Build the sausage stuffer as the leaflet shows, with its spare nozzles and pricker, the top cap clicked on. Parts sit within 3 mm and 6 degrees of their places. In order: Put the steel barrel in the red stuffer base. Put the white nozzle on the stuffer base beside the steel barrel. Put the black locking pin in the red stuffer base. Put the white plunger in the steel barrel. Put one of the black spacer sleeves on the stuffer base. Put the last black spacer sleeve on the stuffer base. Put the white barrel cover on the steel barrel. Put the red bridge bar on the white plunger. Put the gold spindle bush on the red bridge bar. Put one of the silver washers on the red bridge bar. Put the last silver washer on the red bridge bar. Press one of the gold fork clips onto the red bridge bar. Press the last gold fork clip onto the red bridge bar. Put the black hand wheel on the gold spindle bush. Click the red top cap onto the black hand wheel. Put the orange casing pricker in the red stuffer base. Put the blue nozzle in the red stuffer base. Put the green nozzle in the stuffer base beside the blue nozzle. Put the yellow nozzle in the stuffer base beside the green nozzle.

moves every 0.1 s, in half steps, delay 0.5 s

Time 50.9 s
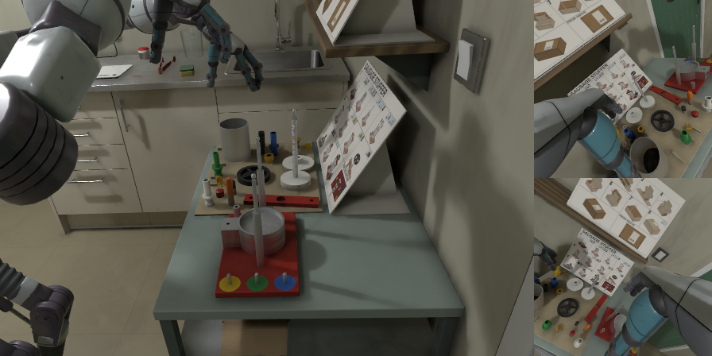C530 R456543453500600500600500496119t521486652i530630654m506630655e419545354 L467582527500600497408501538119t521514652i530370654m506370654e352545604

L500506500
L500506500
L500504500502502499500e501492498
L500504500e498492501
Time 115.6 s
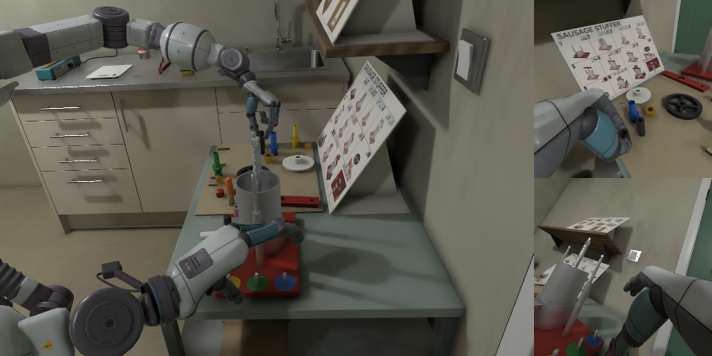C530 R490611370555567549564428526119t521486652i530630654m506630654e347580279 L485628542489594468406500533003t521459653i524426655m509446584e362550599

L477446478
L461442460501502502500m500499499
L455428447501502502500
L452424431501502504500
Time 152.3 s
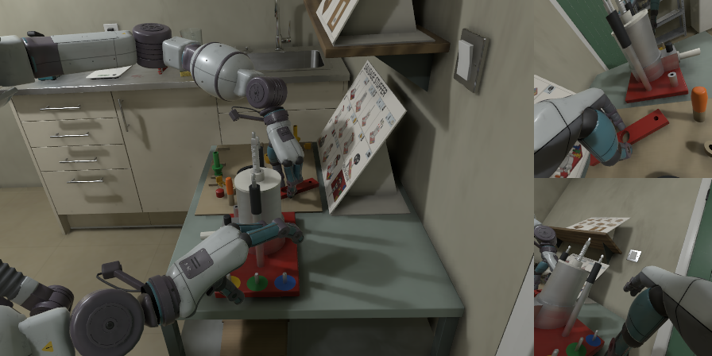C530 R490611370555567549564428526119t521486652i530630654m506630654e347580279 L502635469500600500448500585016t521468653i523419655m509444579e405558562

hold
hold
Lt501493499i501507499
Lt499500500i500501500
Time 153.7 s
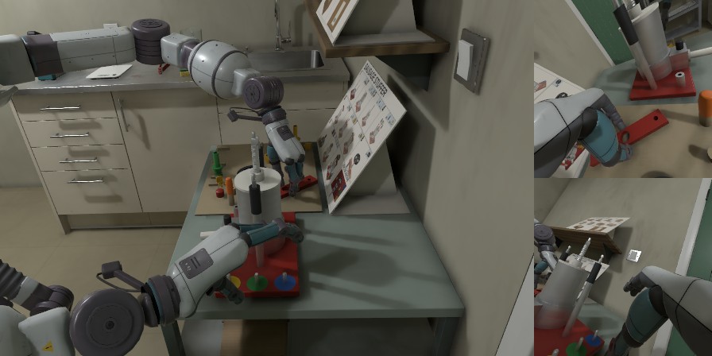C530 R490611370555567549564428526119t521486652i530630654m506630654e347580279 L503635470500600500442500581020t521471653i523416655m509444579e405556562

Lm500501505
hold
L500494500m500500501
L502484499
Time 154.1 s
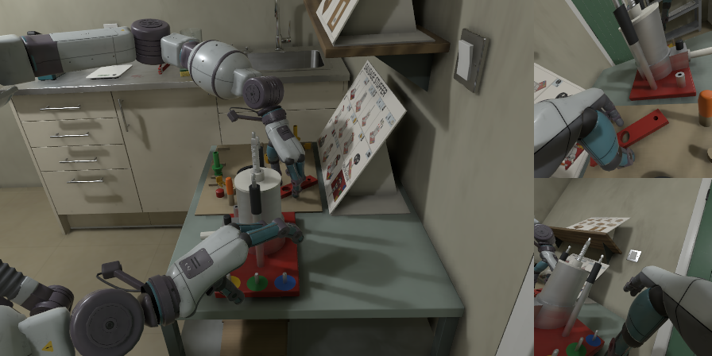C530 R490611370555567549564428526119t521486652i530630654m506630654e347580279 L503635470500600500442500581034t521479653i522405654m509445588e405556562

L502482499
hold
hold
hold
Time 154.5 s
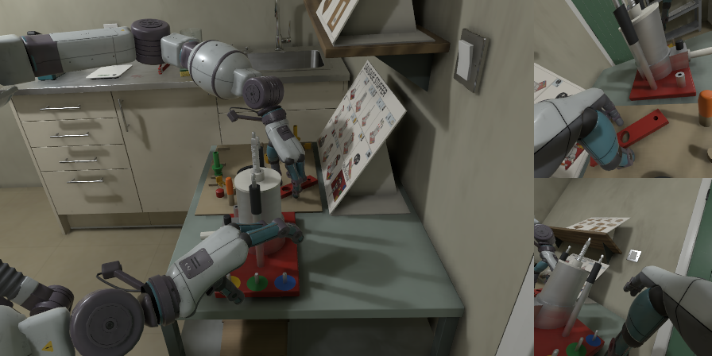C530 R490611370555567549564428526119t521486652i530630654m506630654e347580279 L503634470500600500442500581033t521479653i522405654m509446593e405556562

Lt500501500i500499501
Lt500508501i499490502
Lt500520501i499478501
Lt500529499i500475499
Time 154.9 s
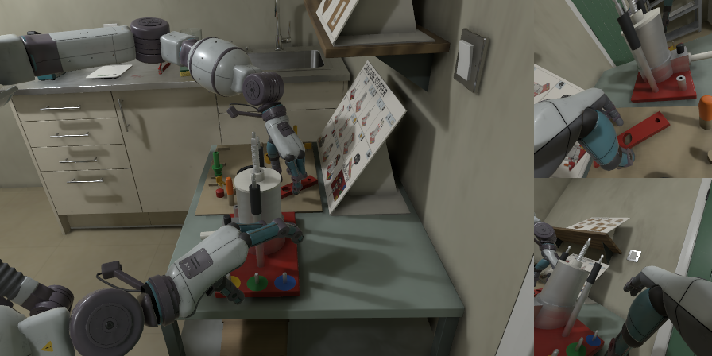C530 R490611370555567549564428526119t521486652i530630654m506630654e347580279 L503632470500600500442500581033t521479653i522405654m509446593e405555563

Lt501523499i501477497
Lt500517497i501486497
hold
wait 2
L501494502499500502500t500493501i500503501
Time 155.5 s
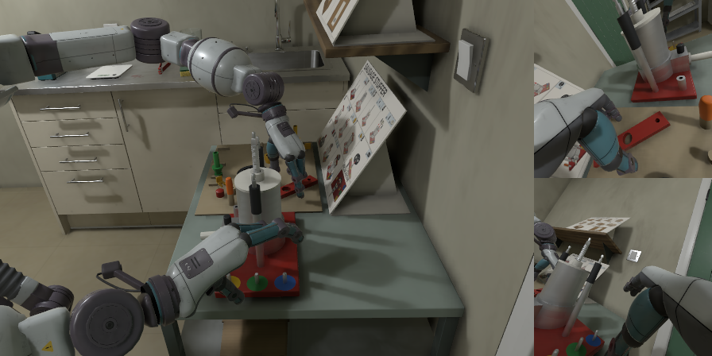C530 R490611370555567549564428526119t521486652i530630654m506630654e347580279 L503632470500600500442500581068t521502654i521381655m509446593e405555563

L503486503495500506500t500489502i500507502
L504476505493500511500t500487502i500510502
L504470507489502514500t500488501i500510501
L506468507488502516500t500489500i500510500
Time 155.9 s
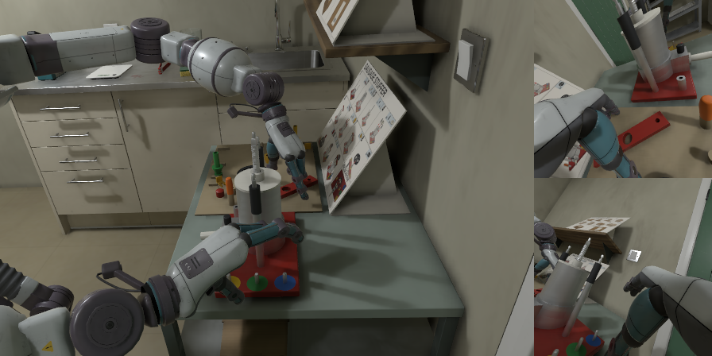C530 R490611370555567549564428526119t521486652i530630654m506630654e347580279 L503632470500600500442500581085t521513652i522370653m509446593e405555563

L506474507488502516500t500491500i500509500
L506484505488500516500t500492499i499510500
L504494505490500516500t501492495i500510497e505506490
L503498503493500511500t501490489i500511492
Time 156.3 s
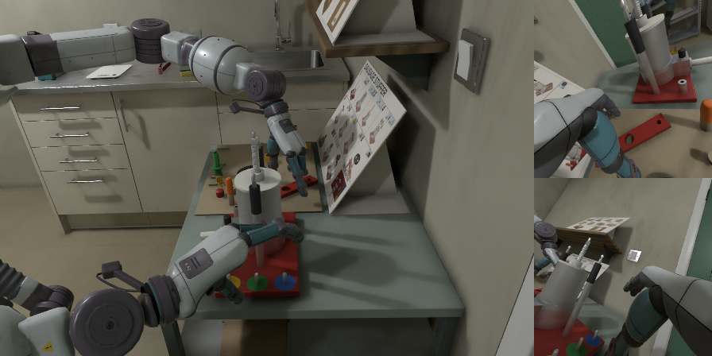C530 R490611370555567549564428526119t521486652i530630654m506630654e347579279 L503629471495600497442500582069t521502654i522379655m509446593e405556562

L501502502494500508500t502490484i502510487
L502502499496500507500i503509484
L502506501496500507500t502495490i502503492
L504510501495500506500t500495495i501503494
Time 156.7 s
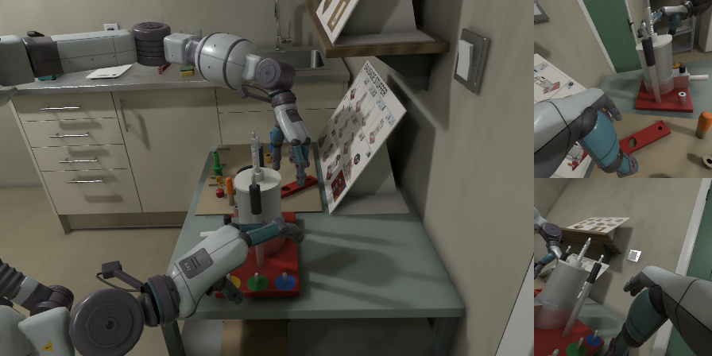C530 R490611370555567549564428526119t521486652i530630654m506630654e347580279 L504624471484598488443501582051t521490653i521392655m509446593e406558560

L505516503495500506500t501494496i500501501
L503522503496500507500t500490497i500507500m500500498
L502530501496502507500t500501500i500502498m500499500
L500530500t500501502i501503498
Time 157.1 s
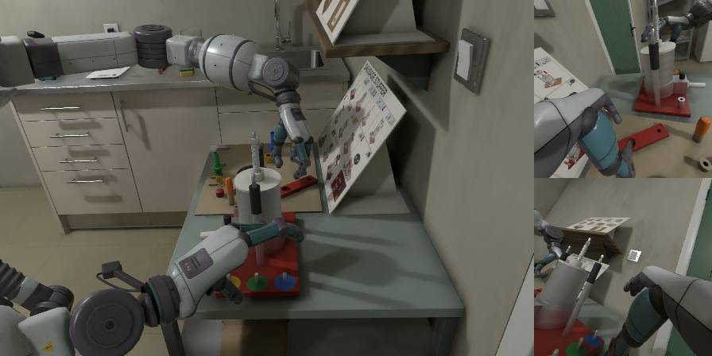C530 R490611370555567549564428527119t521486652i530630654m506630654e347580279 L504624472478596484443500582032t524478637i524406639m509446593e408560558

L499522498t501495498i502509494m500500497
L498510501t500502500i500499499m500500501
hold
L500500500
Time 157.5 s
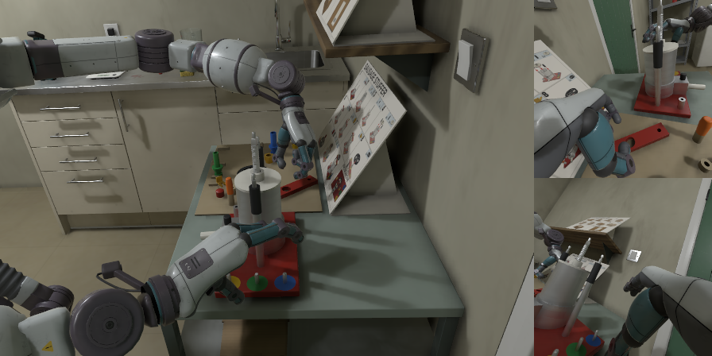C530 R490611370555567549564428526119t521486652i530630654m506630654e347580279 L505627472474595481443500582022t524470632i524410638m509446592e409564556

hold
hold
hold
L495526497
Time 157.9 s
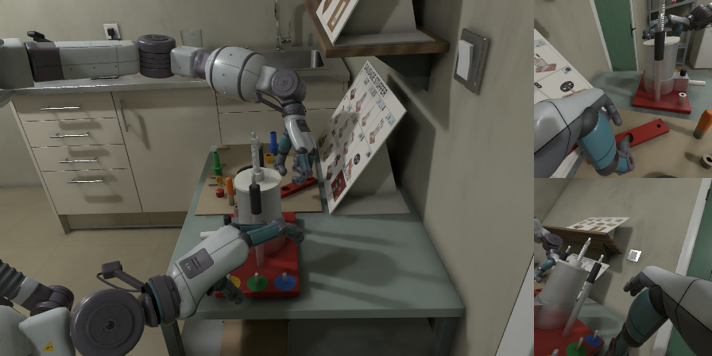C530 R490611370555567549564428526119t521486652i530630654m506630654e347580279 L504631472472594481444500583020t524470632i525414634m509446591e409566556

L492550494498498501500e498520499
L492556494
L497534497
L498520499
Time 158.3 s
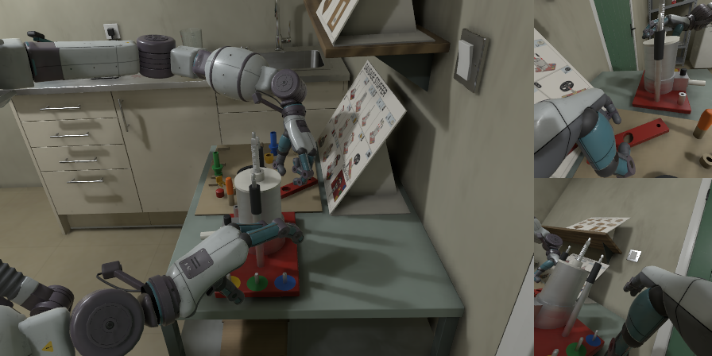C530 R490611370555567549564428526119t521486652i530630654m506630654e347580279 L504631472472594481444500583026t524474633i525410635m509445593e409566556

hold
hold
hold
L500504500t500499501i500501501
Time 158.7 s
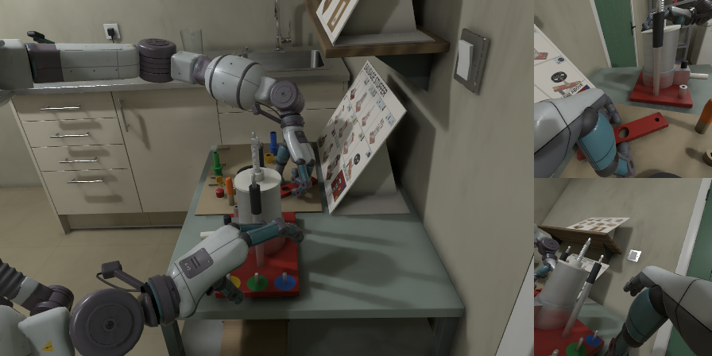C530 R490611370555567549564428527119t521486652i530630654m506630654e347580279 L503640471472594480443501582026t524474633i525410635m509445593e408570555

L500502500t500495501i501505501
Lt500492500i501508500
Lt500491500i500504500
Lt500497499i500503499m500500498
Lt500494498i501507497m500501496
L500502500t500491496i502511495
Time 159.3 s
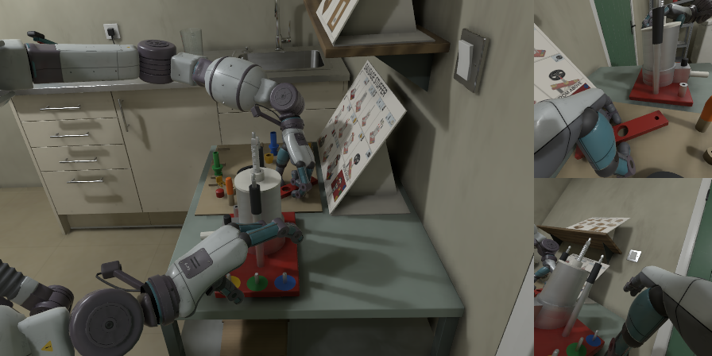C530 R490611370555567549564428526119t521486652i530630654m506630654e347580279 L503640471472594480443501582026t524474633i525410635m509445593e408570555

Lm500500496
Lt501489497i502511496m500500496
Lt500491498i501510497m500500496
L500496500t500495499i501506498m500500496
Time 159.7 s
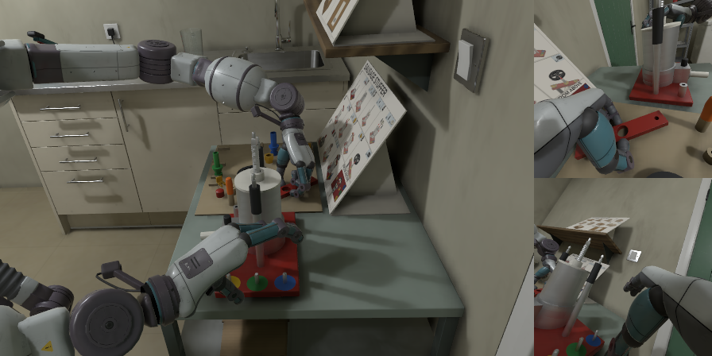C530 R490611370555567549564428526119t521486652i530630654m506630654e347580279 L503640471472594480443501582016t525467633i525416635m509445592e408570555

L500476500t500497500i501505499m500500496
L498448501t500496499m500500496
L491412498500496500500m500500496e492452523
L480390498t501494497i501507497m500499497e486438531
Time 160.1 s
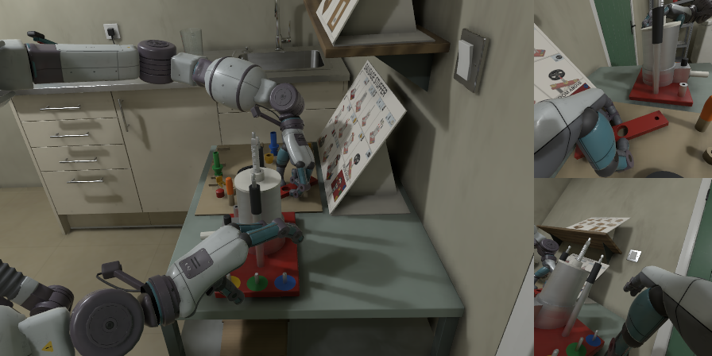C530 R490611370555567549564428526119t521486652i530630654m506630654e347579279 L503640471472594480443501582014t525466632i526417634m509446587e408570555

L472380496500494500500t501492497i501508497m500499498e480434537
L463384496500492500500t501491497i501509496m500499499e475438541
L457390494501490502500t501490497i502510496m500499499e469438543
L452392492499488502500t501489496i502511495e468438541
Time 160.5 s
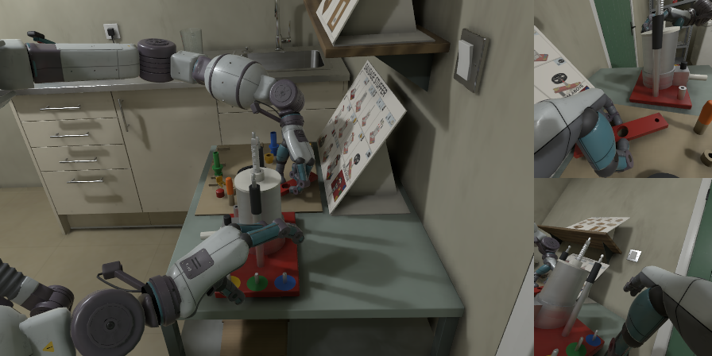C530 R490611370555567549564428526119t521486652i530630654m506630654e347579279 L503634471472594480443501582015t524467633i526417635m509446582e407565558

L448392488499486502500
L443394486500486500500t501488496i502513495
L437398479500484500500e466444533
L434404474501482502500e465442529
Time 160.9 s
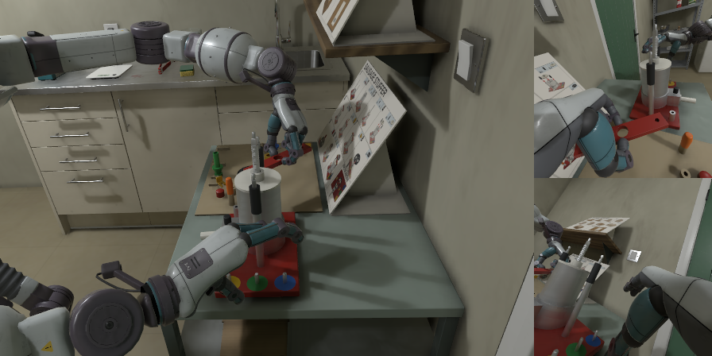C530 R490611370555567549564428526119t521486652i530630654m506630654e347579279 L497610470474594479438501579015t524466633i526417635m509445579e403552566

L430412467501480502500e467438522
L428416455501478502500e471436515
L427432438501474502500e480440504
L433440424501470502500e491436490
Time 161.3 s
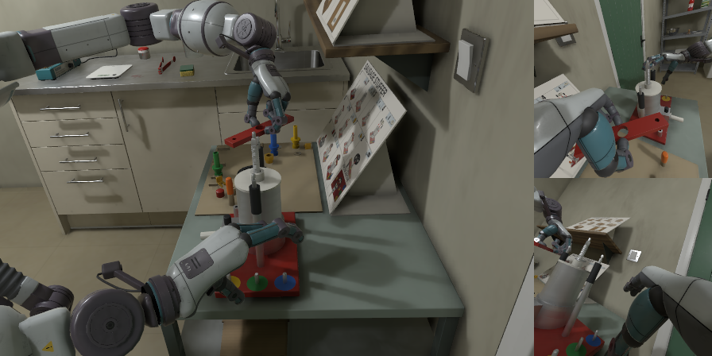C530 R490611370555567549564428526119t521486652i530630654m506630654e347580279 L486589467476594476431501572015t524466633i526417635m509444579e395540574

L445452408501468502500e507430469
L463458398499464502500e522426448
L490468397501462502500
L518474401500462500500
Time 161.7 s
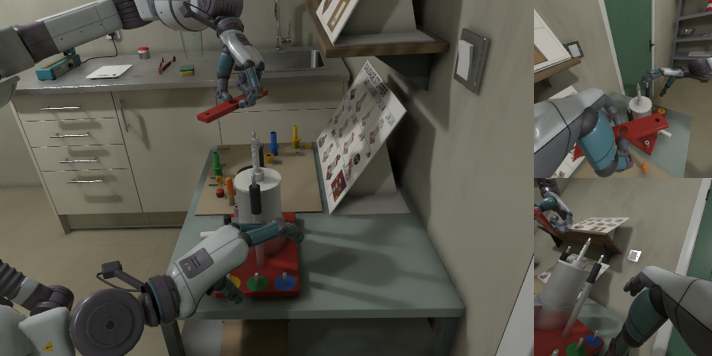C530 R490611370555567549564428527119t521486652i530630654m506630654e347579279 L471572459479594473421500561015t524466633i526417635m509444579e389528577

L549484414500462500500e547448407
L573498430500464500500e547462407
L591516448500466500500e547482413
L595528461498470501500e544498422
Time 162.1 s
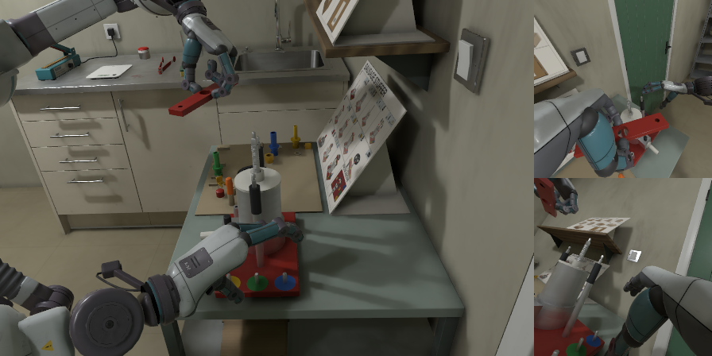C530 R490611370555567549564428527119t521486652i530630654m506630654e347579279 L462562440485594469408498540015t524466633i526417635m509444579e393513567

L577542479500478500500
L550550491499486498500
L523562499
L507572504e514530498
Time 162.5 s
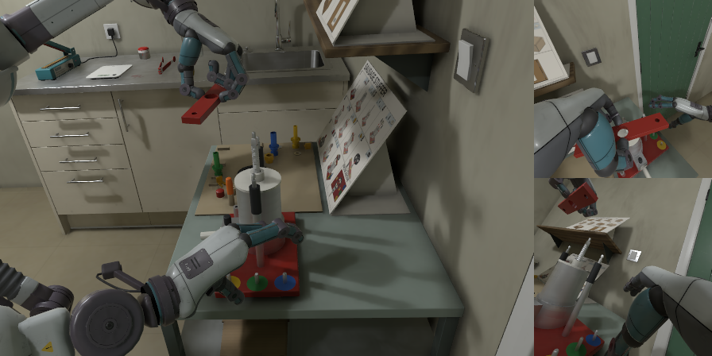C530 R490611370555567549564428526119t521486652i530630654m506630654e347579279 L473560424492594467401498516015t524466633i526417635m509444579e403505549

L501570502e509526503
L500556500e508520500
L500534500e506518500
L500512500e502506499
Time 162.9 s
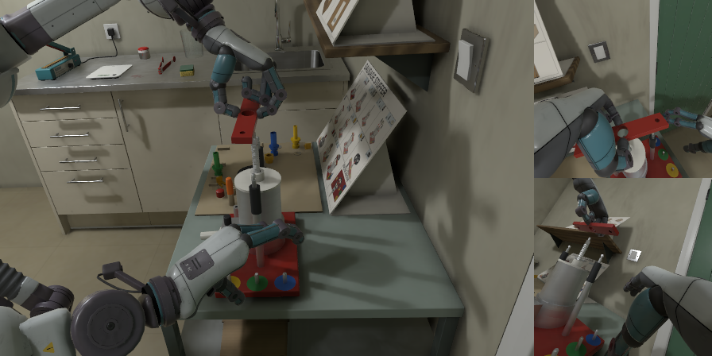C530 R490611370555567549564428526119t521486652i530630654m506630654e347580279 L487569419497594466400497502015t524466633i526417635m509444579e409509541

hold
hold
L498498501500498500500
hold
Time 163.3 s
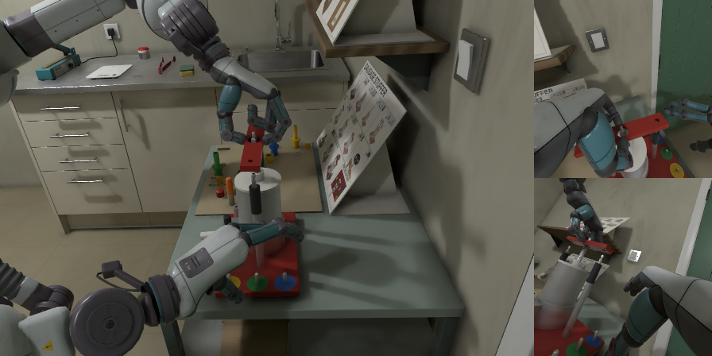C530 R490611370555567549564428527119t521486652i530630654m506630654e347580279 L487582419497594466400497502015t524466633i526417635m509444579e411514541

hold
hold
L501500502497498497500
L501500502494496495500
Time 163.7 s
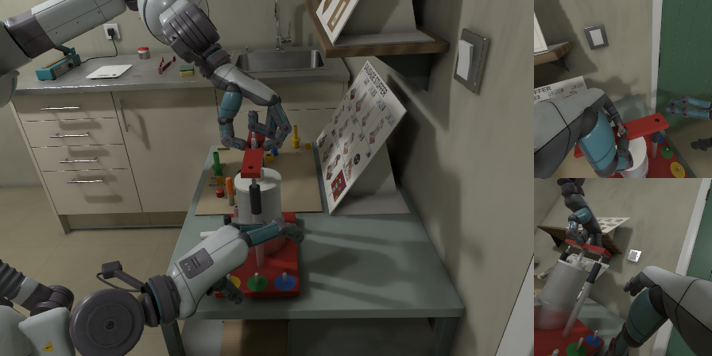C530 R490611370555567549564428526119t521486652i530630654m506630654e347580279 L487583419497594465400498502015t524466633i526417635m509444579e411514541

L501504502494496495500t502488496
L500506500495498497500
L500512500
L500514500
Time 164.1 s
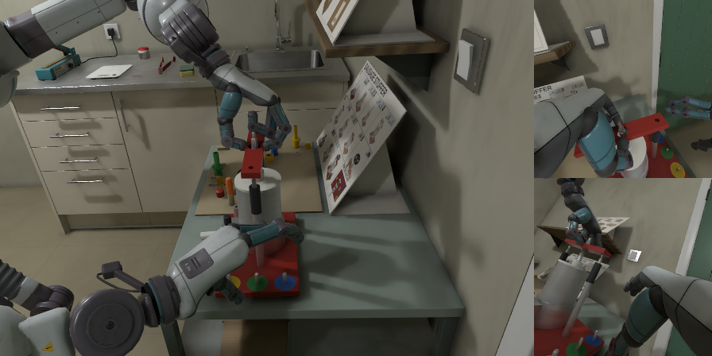C530 R490611370555567549564428526119t521486652i530630654m506630654e347580279 L487583419498594465400498501015t524466633i526417635m509444579e410514541

L500518500
L500520500
L500520500
L500516500
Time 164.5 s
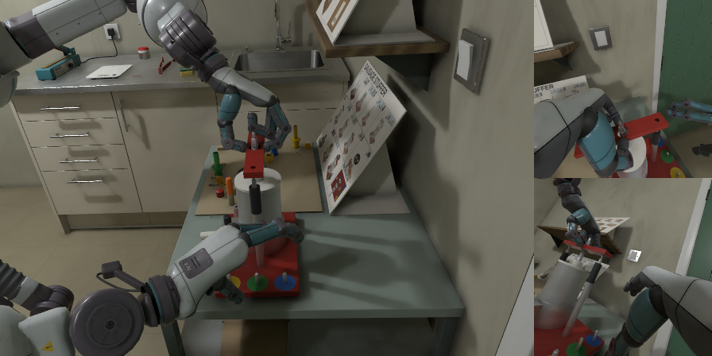C530 R490611370555567549564428526119t521486652i530630654m506630654e347580279 L487584419501592462400501499015t524466633i526418635m509444579e410516542

L500510500
hold
hold
hold
